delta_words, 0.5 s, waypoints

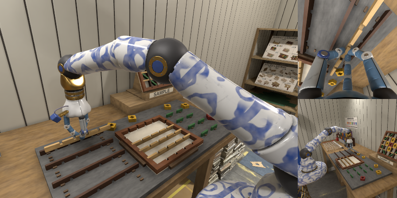R -237 376 528, 0 100 0, -65 0 76, 2, tips 0 -14 146, 6 4 146, -4 4 145. Base. Camera 452, 2 39 92, 100 -4 0

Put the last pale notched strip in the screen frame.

R right 100 up 16 away 45 tipnear 1 tipright 1 open 20t500523486i475485478m526484478
